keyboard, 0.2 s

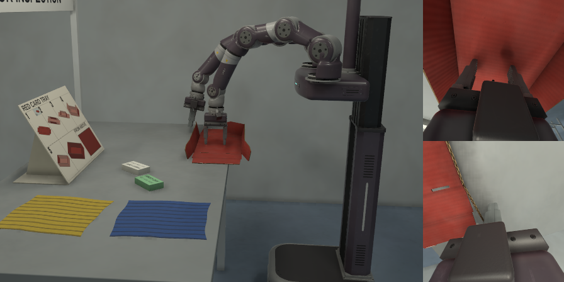R -93 540 2304, -20 97 -15, -98 -19 9, 0. L 23 565 2092, 0 100 0, 100 0 -6, 70. Base. Camera 580, 0 26 97, 100 -1 0

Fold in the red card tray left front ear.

R> f6
